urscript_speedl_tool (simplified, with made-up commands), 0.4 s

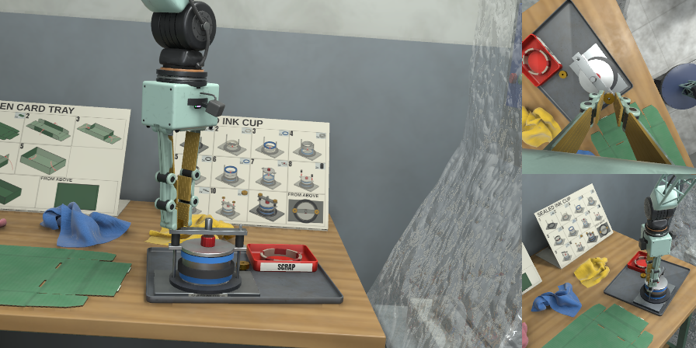R -134 308 1195, 1 100 0, -59 1 -80, 26. Camera 451, 1 18 98, 100 -7 0

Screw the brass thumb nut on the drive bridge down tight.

speedl(in_tool([0.000, 0.000, 0.001, 0.01, 0.00, 1.55]), a=5)
rq_move(235)
